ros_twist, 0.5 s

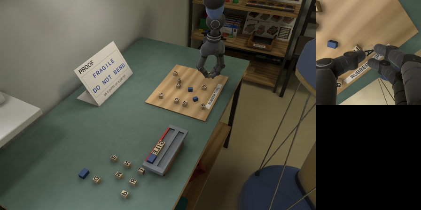R 426 -382 89, 0 -1 -100, -99 -14 1, 9, tips 0 -17 175, 15 20 178, -15 9 175. Camera 783 595 797, -7 -75 -66, -99 14 -4

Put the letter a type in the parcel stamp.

twist: {linear: {x: 0.155, y: 0.200, z: 0.050}, angular: {x: 0.08, y: -0.05, z: 1.17}}
gripper: {position: 0.000}
thumb: {thumb_x: 0.000, thumb_y: 0.000, thumb_z: 0.000}
index: {index_x: 0.000, index_y: 0.000, index_z: 0.000}
middle: {middle_x: 0.000, middle_y: 0.000, middle_z: 0.000}
